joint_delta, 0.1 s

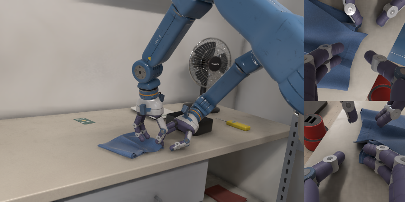R joints 103 -12 62 74 -68 -58, 595 80 19, -14 86 -49, 95 25 16, 29, tips 0 -24 146, 12 22 147, -12 22 146. L joints 130 -4 91 25 -37 2, 597 152 51, 6 -22 -97, -95 -32 1, 34, tips 0 25 145, 12 -24 147, -12 -29 147. Torso joints 766. Camera -111 730 372, 76 -61 -21, -61 -79 8

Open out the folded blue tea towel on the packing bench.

R494500493496500508499t500500500i500500500m500499500 L519455507477500743498t500500500i500500500m500505499
